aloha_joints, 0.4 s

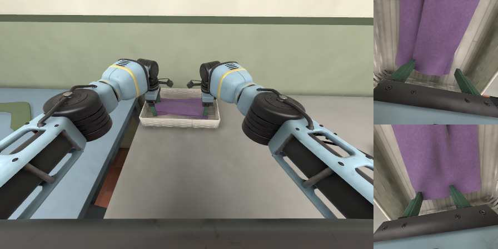R joints 111 -6 -86 17 84 -84 -64, 685 -97 29, 0 0 -100, 100 -5 0, 66. L joints 112 3 -91 23 88 -83 -72, 698 159 34, 1 0 -100, -100 5 -1, 98. Torso joints 385. Base. Head 0 50. Camera 198 0 484, 64 0 -77, 0 -100 0
[1.953, 0.048, -1.587, 0.404, 1.543, -1.443, -1.259, 0.89, 1.931, -0.099, -1.509, 0.302, 1.462, -1.462, -1.116, 0.60, 0.385, 0.000, 0.000, 0.000, -0.001, 0.873]

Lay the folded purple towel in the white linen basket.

[1.970, 0.061, -1.580, 0.433, 1.527, -1.422, -1.237, 0.65, 1.928, -0.110, -1.509, 0.278, 1.462, -1.460, -1.129, 0.60, 0.385, 0.000, 0.000, 0.000, 0.000, 0.874]
